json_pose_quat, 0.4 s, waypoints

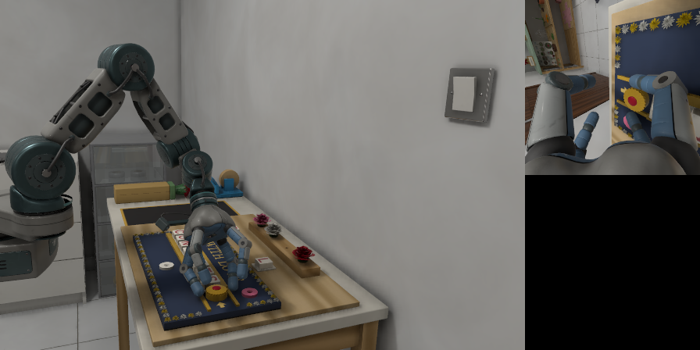R 495 -280 78, 2 -70 -71, 69 53 -50, 81, tips 0 -50 157, 51 0 157, 0 50 157, -50 0 157. Camera 271 -1071 484, 35 91 -22, 93 -36 3
{"arm": {"position": [0.495, -0.280, 0.078], "rotation": [0.149, 0.341, 0.860, -0.347], "gripper": 0.081, "thumb": [0.000, -0.050, 0.157], "index": [0.051, 0.000, 0.157], "middle": [0.000, 0.050, 0.157], "ring": [-0.050, 0.000, 0.157]}}

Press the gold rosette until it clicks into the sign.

{"arm": {"position": [0.476, -0.280, 0.103], "gripper": 0.082, "index": [0.051, 0.000, 0.158], "middle": [0.000, 0.050, 0.158], "ring": [-0.051, 0.000, 0.157]}}
